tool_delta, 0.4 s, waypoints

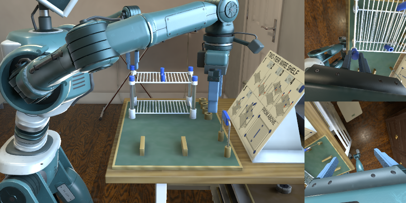R 150 270 808, 0 100 0, -25 0 -97, 110. L -79 338 1433, 1 100 -1, 99 -1 -17, 21. Base. Camera 573, 0 32 95, 100 0 0

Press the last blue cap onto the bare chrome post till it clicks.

L613478494501501500479
